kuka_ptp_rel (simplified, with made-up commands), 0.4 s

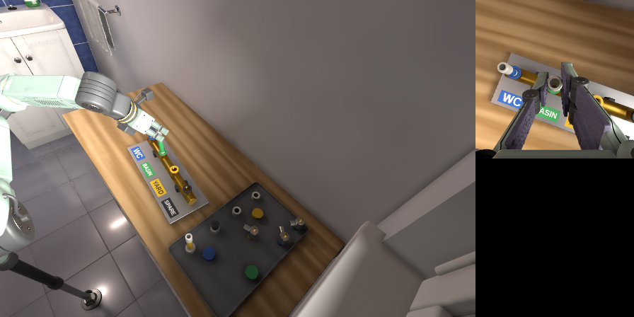R joints -86 98 62 134 94 92 -67, 638 131 165, 51 16 -84, 30 -95 0, 16. Torso joints 586. Base. Camera 460 -422 688, 46 47 -75, 78 -62 10

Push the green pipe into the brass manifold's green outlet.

PTP_REL {A1 0.15, A2 0.02, A3 0.19, A4 -0.22, A5 0.02, A6 0.00, A7 0.07}
GRIP(41.9)
